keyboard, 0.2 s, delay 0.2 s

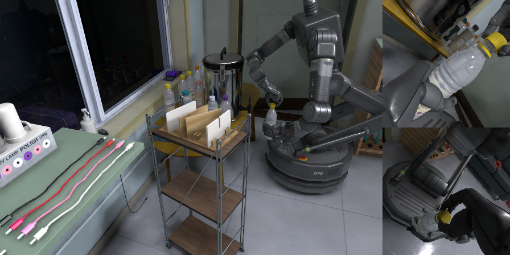R 438 722 1448, -1 100 0, 99 1 -11, 23, tips 15 27 124, 24 65 125, 6 66 125, -10 43 56, -22 42 50. L 457 860 1479, 47 3 88, 88 1 -47, 33, tips 18 -20 125, 24 -78 128, 3 -57 120, -14 -61 120, -28 -92 108. Base. Camera 1278, -3 51 86, 100 6 0

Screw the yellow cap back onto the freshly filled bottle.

R> d1 f2 e5 x15 L> a1 w1 q2 x14
